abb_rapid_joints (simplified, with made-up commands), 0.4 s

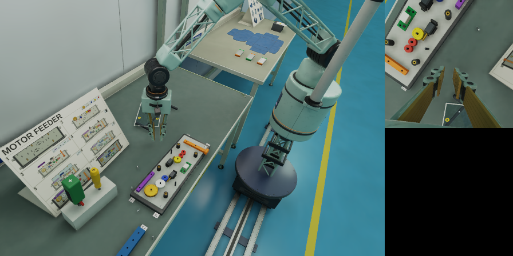R joints -53 58 83 4 41 -70, 564 720 881, -5 0 -100, 87 49 -4, 25. Torso joints 219. Base. Camera 113 1393 1705, 28 -68 -68, -86 -49 13
MoveAbsJ [-52.5,57.8,83.0,3.7,40.7,-69.7], v10, fine, tool0;
g_MoveTo 25.0;
Set_torso [218.8];
Set_base [0.0,0.0,0.0];

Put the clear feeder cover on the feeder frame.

MoveAbsJ [-46.0,57.7,83.6,3.6,41.9,-75.7], v300, fine, tool0;
Set_base [0.1,0.0,0.0];
